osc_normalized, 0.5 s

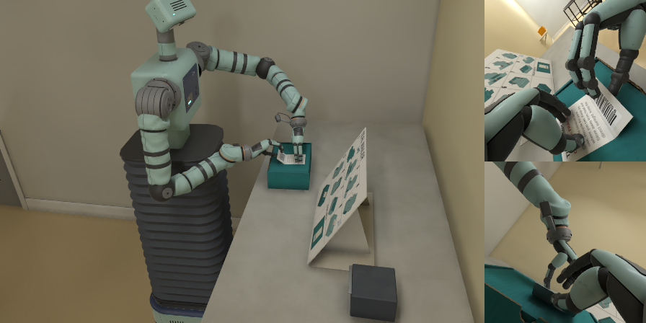R 391 4 107, 71 42 -57, 64 -3 77, 16, tips 11 24 104, 18 52 105, 3 52 105. L 463 5 87, 0 -1 -100, -18 98 -2, 32, tips 15 -18 104, 18 -64 105, 4 -62 105. Base. Camera 554 -1490 922, -18 85 -49, 98 17 -7

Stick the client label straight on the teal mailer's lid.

[0.017, -0.006, -0.008, 0.004, 0.315, -0.003, 0.68, 0.002, 0.007, -0.003, 0.000, 0.000, 0.000, 0.000, 0.000, 0.000, -0.002, 0.000, 0.000, 0.000, 0.000, 0.000, -0.01, -0.013, 0.020, -0.002, 0.000, 0.000, 0.000, -0.003, -0.012, 0.003, 0.000, 0.000, 0.000]
